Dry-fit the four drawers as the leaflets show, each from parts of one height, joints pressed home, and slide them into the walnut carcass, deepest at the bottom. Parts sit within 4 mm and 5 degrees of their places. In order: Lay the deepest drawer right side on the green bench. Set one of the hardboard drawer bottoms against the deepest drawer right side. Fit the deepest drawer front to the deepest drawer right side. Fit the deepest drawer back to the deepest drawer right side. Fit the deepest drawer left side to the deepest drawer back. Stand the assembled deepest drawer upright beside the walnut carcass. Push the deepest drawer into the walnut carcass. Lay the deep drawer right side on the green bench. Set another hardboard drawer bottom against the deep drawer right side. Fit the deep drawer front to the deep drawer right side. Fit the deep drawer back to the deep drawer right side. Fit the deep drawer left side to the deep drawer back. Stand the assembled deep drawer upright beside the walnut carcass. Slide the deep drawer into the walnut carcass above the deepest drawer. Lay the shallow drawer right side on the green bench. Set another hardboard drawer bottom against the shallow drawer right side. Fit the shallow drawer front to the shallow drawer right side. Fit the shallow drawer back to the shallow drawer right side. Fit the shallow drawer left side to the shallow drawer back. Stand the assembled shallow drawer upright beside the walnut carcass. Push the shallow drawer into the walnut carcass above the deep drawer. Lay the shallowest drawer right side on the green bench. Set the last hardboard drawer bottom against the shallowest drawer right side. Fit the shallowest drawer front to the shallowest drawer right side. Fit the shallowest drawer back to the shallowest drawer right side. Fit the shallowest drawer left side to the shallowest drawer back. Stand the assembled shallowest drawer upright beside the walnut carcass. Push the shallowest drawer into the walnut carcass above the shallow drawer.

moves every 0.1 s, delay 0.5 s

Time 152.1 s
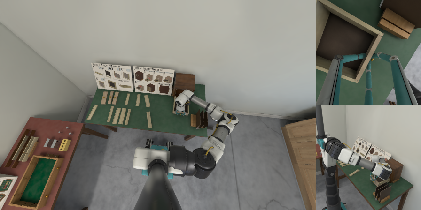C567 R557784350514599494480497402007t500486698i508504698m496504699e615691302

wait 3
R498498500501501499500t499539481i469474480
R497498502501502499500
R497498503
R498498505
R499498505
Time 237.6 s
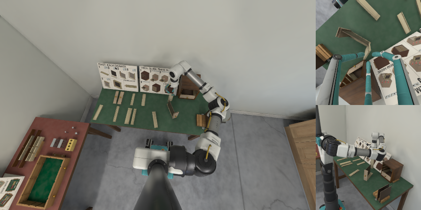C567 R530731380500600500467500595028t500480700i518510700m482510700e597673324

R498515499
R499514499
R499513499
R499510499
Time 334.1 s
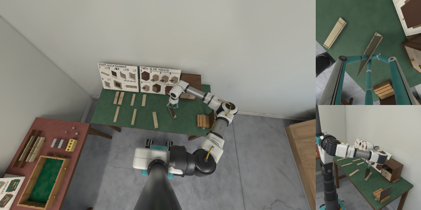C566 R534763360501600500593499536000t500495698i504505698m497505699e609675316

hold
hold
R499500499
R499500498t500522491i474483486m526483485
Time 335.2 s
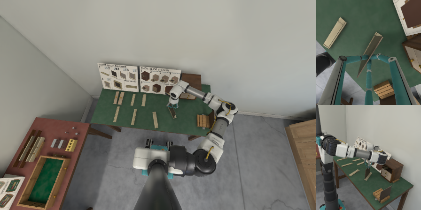C567 R534763359501600500593499536001t500494698i505506699m496506699e609675315

Rt500482501i515506500m484507500
Rt500482501i517508500m484507500
Rt500484501i516508501m485507501
Rt500488500i512507500m489506500
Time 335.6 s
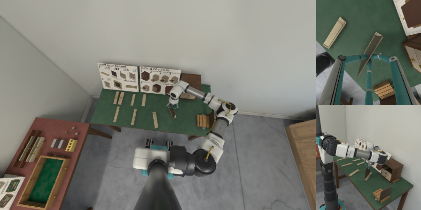C567 R534763359501600499593499536007t500490698i507507699m493508699e609675315

Rt500494500i507504500
hold
R499497499m499500500
R499489499
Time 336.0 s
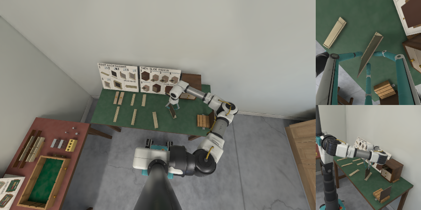C567 R534763359501600499593499536052t500467699i527516699m472516699e609675315

R498478500
R492467505500503500500
R483463513500505500500
R469470524500510500500
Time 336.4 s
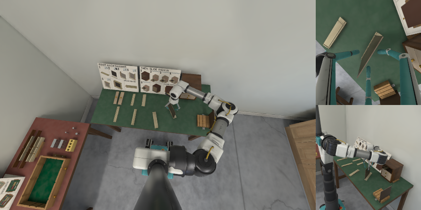C567 R534763359501600499593499536066t500461699i534520699m466520699e609675315

R457482534500514500500
R449498539500516500500
R448511540501516500500
R451525538501515500500
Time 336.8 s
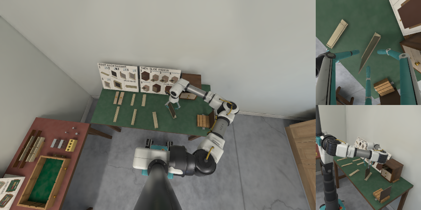C567 R532754361501600499594499534066t500461699i534520699m466520699e607672317

R455535536501515500500
R459544532501514500500
R463549530502512500500
R465553527502511500500
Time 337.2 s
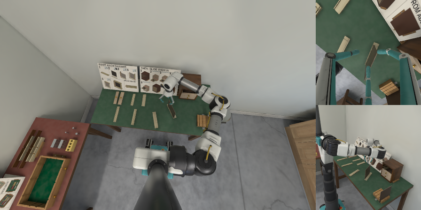C567 R517751373501600499599500517066t500461699i534520699m466520699e591672327

R468553525502510500500
R473547521502509500500
R479537516502507500500
R488523509
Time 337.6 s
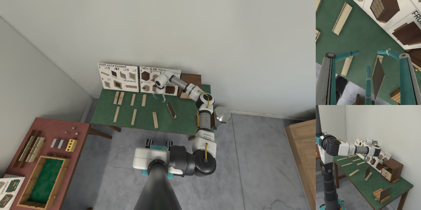C567 R503765384501600498600499501066t500461699i534520699m466520699e572679332

hold
hold
hold
hold
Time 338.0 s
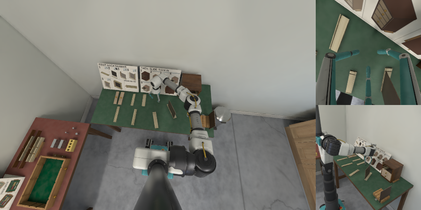C567 R494781392501600498599499490066t500461699i534520699m466520699e555686332

hold
B500502500
B500509500
B500520500
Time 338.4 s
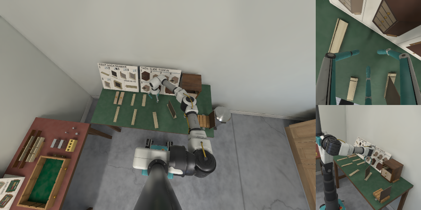C567 R493784393500600500599499488066t500461699i534520699m466520699e553688332

B500532500
B500541500
B501549500
R496499500 B501556500
B501561500
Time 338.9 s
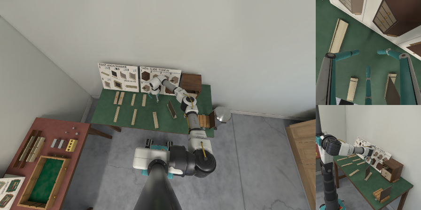C567 R491784394500600500599500488066t500461699i534520699m466520699e548688332

B500565500
B500567500
B500568500
B501567500
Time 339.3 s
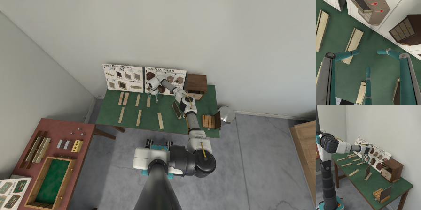C566 R489784394500600500599500488066t500461699i534520699m466520699e544688333

B501565500
B501560501
B500554501
B500547500
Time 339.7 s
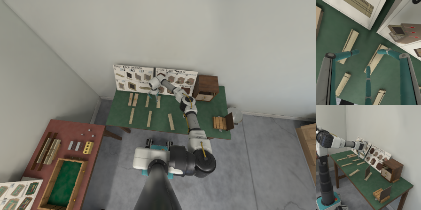C567 R491784394501600500599499488066t500461699i534520699m466520699e547688333

B500539500
B501529500
B500518500
B500508500
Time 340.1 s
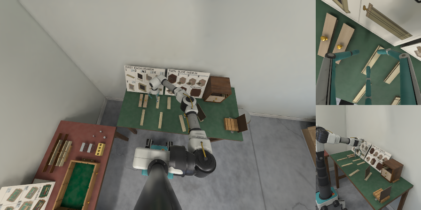C567 R493784393501600500599499488066t500461699i534520699m466520699e552688332

hold
hold
hold
hold
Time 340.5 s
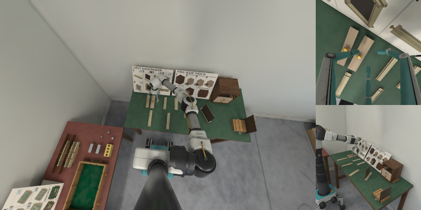C567 R495784393501600500599499488066t500461699i534520699m466520699e557688332

hold
R495507499 B500500500
R493516500
R493521500
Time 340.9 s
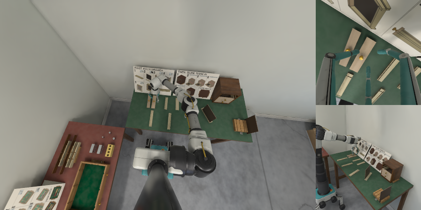C567 R494784393500600500599500488066t500461699i534520699m466520699e554688332

R496520500
R498517499
R499515499
R500510499
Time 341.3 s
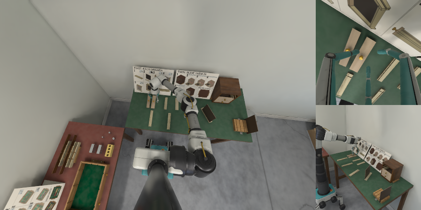C567 R492785394500600500599500488066t500461699i534520699m466520699e551689332

hold
hold
hold
hold
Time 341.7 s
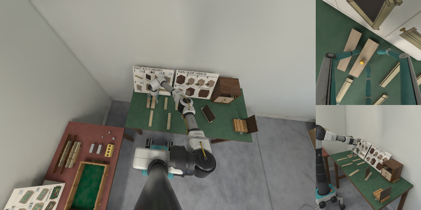C567 R491792394500600500599500488066t500461699i534520699m466520699e547692330

Rt500505500i496497500m504498500
hold
Rt500505500i496497500m504498500
Rt500505500i496498500m504498500
Rt500501500i496498500m504497500
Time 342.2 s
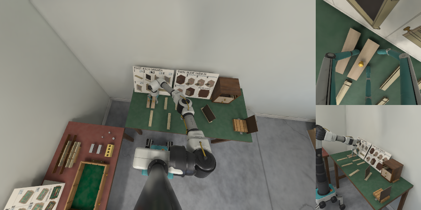C567 R491794394500600500599500488066t500461699i534520699m466520699e547693330

Rt500499500i496497500m504497500
Ri496497500m499500500
Ri496497500
Ri496497500
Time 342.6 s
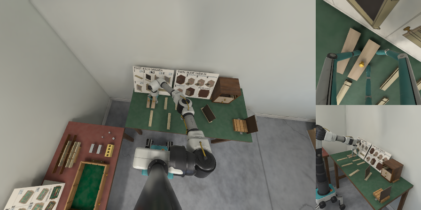C567 R491794394500600500599500488055t500466700i530517699m471517699e547693330

Ri496497500
Rt500506499i495496499m506496499
Rt500514497i487491495m516491496
Rt500521495i479486492m523486493
Rt500521494i481485492m518487494
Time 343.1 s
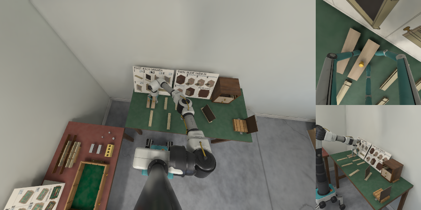C567 R491794394500600500599500488052t500464700i524515700m471517699e547693330

R499495499t500525494i488483495m510486496
R499489499t500522495i497482497m502486498
R499481499i499481498m501484498
R499474499i499480497m501483498
R499471499i500480497m500484498
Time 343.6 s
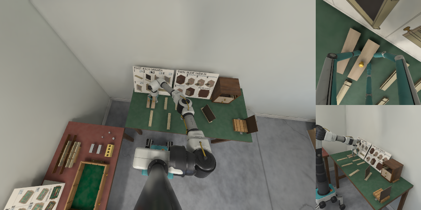C567 R491794394500600500599500488035t500466699i512514696m486514696e547693330

R500472499
R499478499t500525494i502480497m498485497
hold
R499494498i502481497m497484498
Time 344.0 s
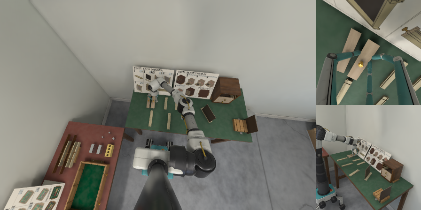C567 R491791394500600500599500488032t500465699i510512697m488512697e549690331

hold
hold
hold
B500499500
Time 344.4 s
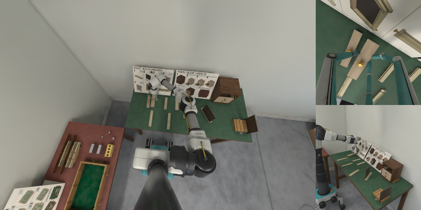C567 R491783394500600500599500488032t500464699i510511697m487511697e552687332

B500495500
B500486500
B500475500
B500464500
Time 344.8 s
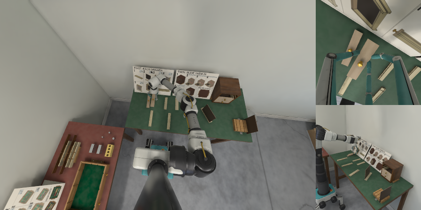C567 R491782394500600500599500488033t500464699i510511697m487511697e552687332

B500455500
B499447500
R503498498500500501500 B499442500
B500437500
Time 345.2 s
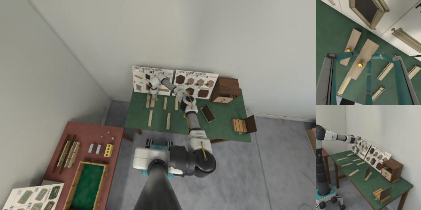C567 R493782393501600500599499488033t500464699i510511697m487511697e556686332

B500434500
B499433500
B499433500
B500434500
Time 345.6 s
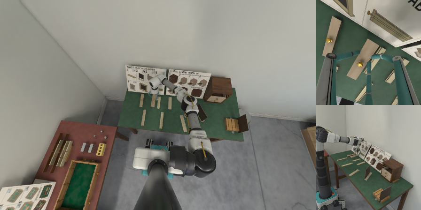C567 R494782393501600500599499488033t500464699i510511697m487511697e556687332

B500437500
B499442500
B499448500
Rt500527493i502482498 B500456500
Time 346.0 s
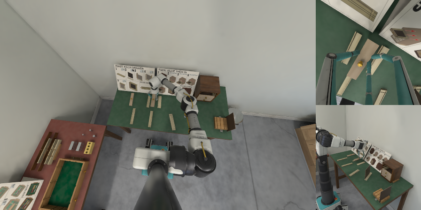C567 R491782394500600500599500488033t500464699i510511697m487511697e553687332

B500465500
B500474500
B500485500
hold
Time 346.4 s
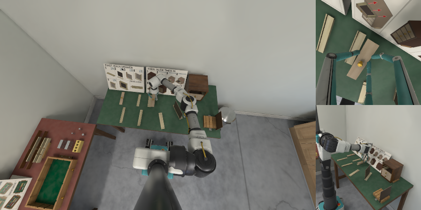C567 R490782394500600500599500488033t500464699i510511697m487511697e550687333

hold
R501494491504492503500 B500500500
R509488481508483507500t500544484i492474492m508477493
R519480470512476513500t500552479i484469487m516473488
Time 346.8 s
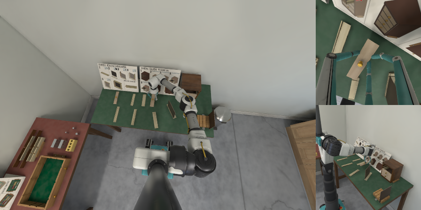C567 R488782394500600500599500488033t500464699i510511697m486511697e547687333

R524475461513473517500t500544484m516471488
R525471454515473520500t500542485i486466487
R525468448516475522500i488466487m513470489
R525467446516479523500i489466488m511471490
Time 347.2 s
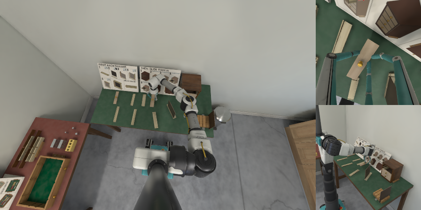C567 R492781391497600504600503496032t500465699i510511697m487511697e560686332

R525467445516483524500
R526469446517487523500i491467489m510470490
R528470446517491523500
R529472446518495522500
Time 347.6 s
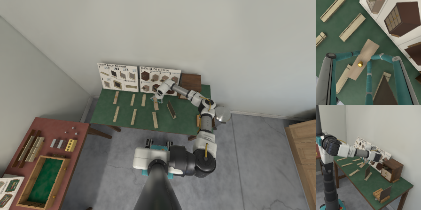C567 R497772379474595517594521528030t500465698i508511696m488510696e592687322

R531473446518498521500
R533477446519501519500
R535480447520503517500
R539487450522507514500
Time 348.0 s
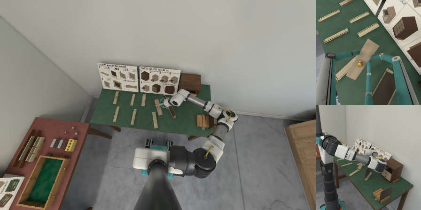C567 R504761362446580528579536549030t500464698i508510696m488510697e619688299

R544493454524511512500e523469428
R546503461527515508500e514478442
R546512468529518505500
R547523478530520500500
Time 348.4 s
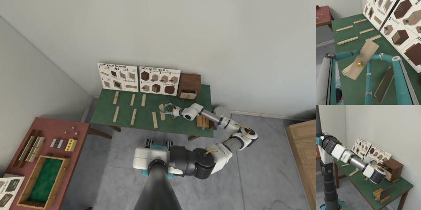C566 R514751346430557543570541558030t500464698i508510696m488510697e637684270

R548530487531521495500
R545534498530520492500
R539534508528519490500
R526528518521514492500
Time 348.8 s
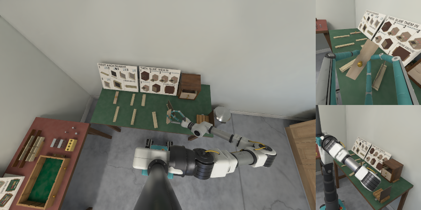C566 R530749335434533567575532558030t500464698i508510696m488510697e643677249

R512519525512509495500
R503509522
hold
Ri492468490
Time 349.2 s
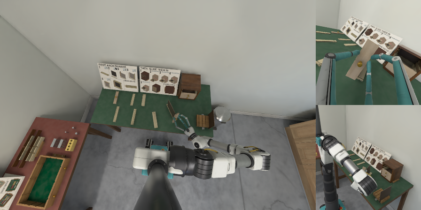C566 R548759334453510588588507547030t500464698i508510696m488509697e639688247

hold
hold
hold
hold
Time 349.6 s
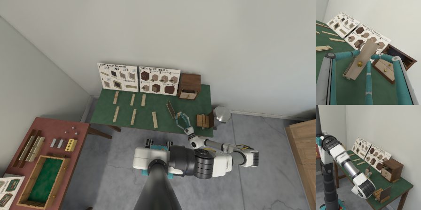C566 R551763341460502591591499540030t500464698i508510696m488509697e636697250

R492499496501501499500
R486498494503501499500
R483498494503501499500
R485499497503501499500
R490501500
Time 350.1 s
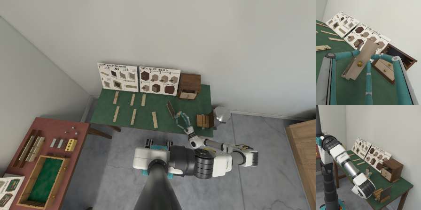C566 R552763342460502592592499540030t500464698i508510696m488509697e636697250

R494503502
R496505503
R497506502t500545484i493468490m511471490
R498507502
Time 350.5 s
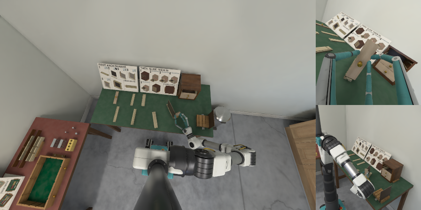C566 R547763340461500592592497539030t500464698i508510696m488509697e634700250

R498507501
hold
R499503500
R499501499499500499500
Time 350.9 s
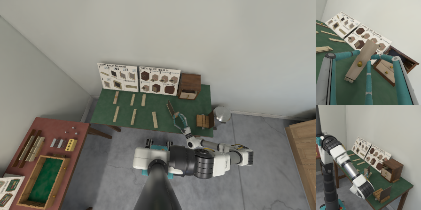C566 R546765341461500592592496539030t500464698i508510696m488509697e633703251

R499500499
hold
R499499499500500500500
R499500499
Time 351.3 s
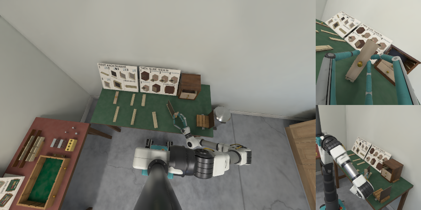C566 R546767342461500592592496539030t500464698i508510696m488509697e632704252

R499502499501501500500
R499505499
R499505500e498503504
R498504501
R498504502500500500500
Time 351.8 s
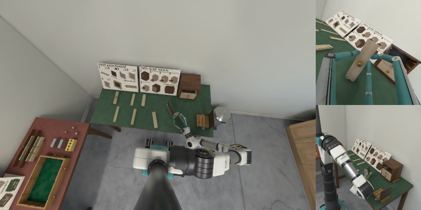C566 R546767342461501592592496539030t500464698i508510696m488509697e632704251

R498505501
R498506501
R498507501499500499500
R499509501
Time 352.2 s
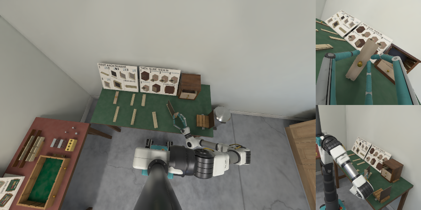C566 R546768342462499593592496538030t500463698i508510696m488509696e631705253

R499511501498500498500i490469489m508472491
R499512501t500544487i468478480m529480482
R498513501
R499512501498500498500t500543487i471477482m523479485
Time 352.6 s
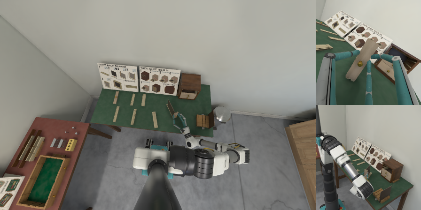C566 R546769343462499593592497538030t500463698i510510697m489509696e631706254

R499507500i475476484m522478486
R499509499
R499511500
R499512500
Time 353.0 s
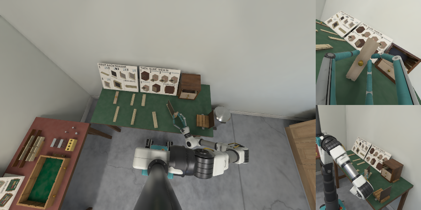C566 R546771343462500592592497538027t500465698i504511695m496511694e630707254

R500513500
R500514500i473475483
R500514499
R500512499
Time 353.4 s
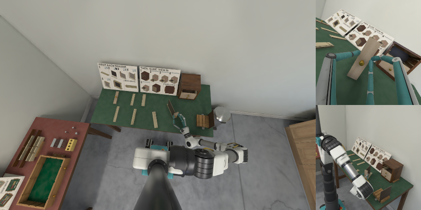C566 R546773344462500592592497538027t500466698i504513695m497512694e629708255

hold
hold
R499500501500500500500
hold
